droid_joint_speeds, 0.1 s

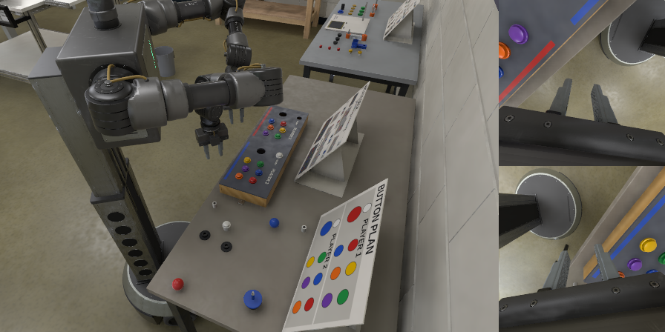R joints 85 -10 -115 121 -71 -16 118, 283 -5 109, 0 0 -100, 98 20 0, 40. L joints 92 23 -122 121 -62 -13 96, 402 181 117, 0 0 -100, -100 -3 0, 32. Torso joints 882. Base. Camera 256 -887 907, 13 70 -70, 98 -19 -1

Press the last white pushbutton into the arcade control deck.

[0.00, 0.00, 0.00, 0.01, 0.00, -0.01, 0.01, 0.63, 0.00, 0.00, 0.00, 0.01, 0.00, 0.00, 0.01, 0.71, 0.000, 0.036, 0.000, -0.25]
